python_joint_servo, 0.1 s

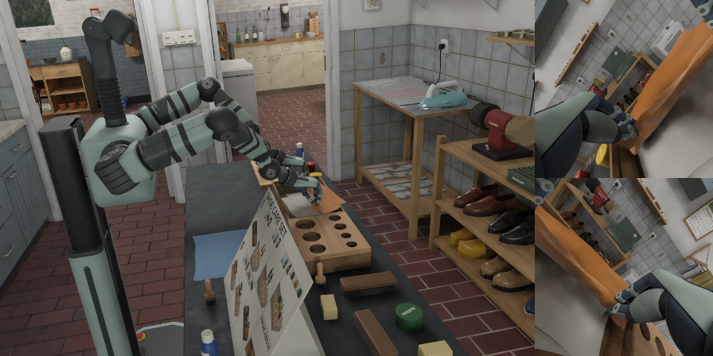R joints 113 5 40 88 38 30 -5, 639 -68 85, 30 -1 -96, 95 -3 30, 0, tips 13 32 106, 19 43 106, 5 43 106, -11 38 102. L joints 114 13 37 91 28 30 -17, 646 109 87, 30 -1 -95, -95 3 -30, 0, tips 13 -33 106, 19 -44 106, 5 -43 106, -11 -39 103. Torso joints 703. Base. Camera 293 -1327 728, 14 91 -39, 98 -18 -8
right.servo_j([1.968, 0.079, 0.701, 1.535, 0.665, 0.525, -0.086])
right.gripper.move(0.000)
right.move_thumb(0.013, 0.032, 0.106)
right.move_index(0.019, 0.043, 0.106)
right.move_middle(0.005, 0.043, 0.106)
right.move_ring(-0.011, 0.038, 0.102)
left.servo_j([1.990, 0.228, 0.651, 1.591, 0.495, 0.527, -0.290])
left.gripper.move(0.000)
left.move_thumb(0.013, -0.033, 0.106)
left.move_index(0.019, -0.044, 0.106)
left.move_middle(0.005, -0.043, 0.106)
left.move_ring(-0.011, -0.039, 0.103)
torso.move(0.703)
base.move(0.000, 0.000, 0.000)

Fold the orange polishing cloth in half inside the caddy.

right.servo_j([1.963, 0.088, 0.704, 1.548, 0.671, 0.495, -0.085])
right.move_thumb(0.017, 0.069, 0.085)
right.move_index(0.015, 0.022, 0.095)
right.move_middle(0.004, 0.032, 0.099)
left.servo_j([1.983, 0.225, 0.656, 1.594, 0.514, 0.494, -0.279])
left.move_thumb(0.018, -0.070, 0.085)
left.move_index(0.015, -0.022, 0.095)
left.move_middle(0.005, -0.032, 0.099)
left.move_ring(-0.011, -0.039, 0.102)
